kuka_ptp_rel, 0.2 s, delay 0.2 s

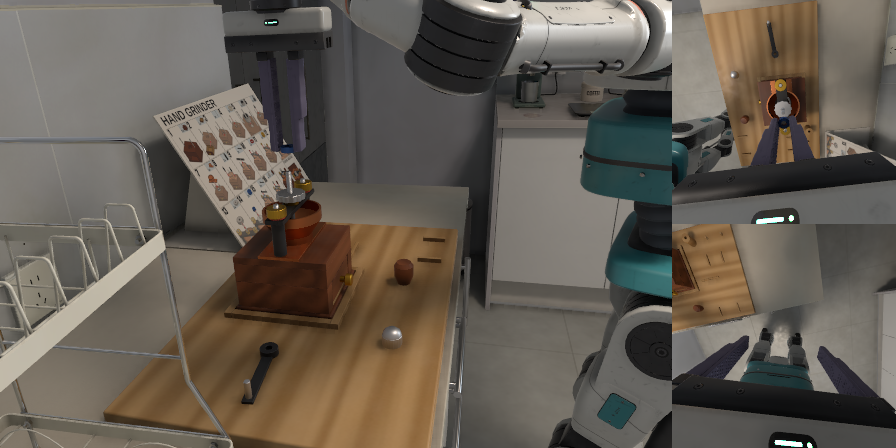R joints 128 13 -85 99 -51 97 -90, 305 7 347, 0 0 -100, 0 -100 0, 128. L joints 95 72 -70 87 91 -115 -51, 433 472 252, 0 0 -100, 92 39 0, 20. Torso joints 394. Base. Camera -36 998 415, 56 -74 -38, -81 -58 -5

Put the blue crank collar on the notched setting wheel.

L: GRIP(0.0)
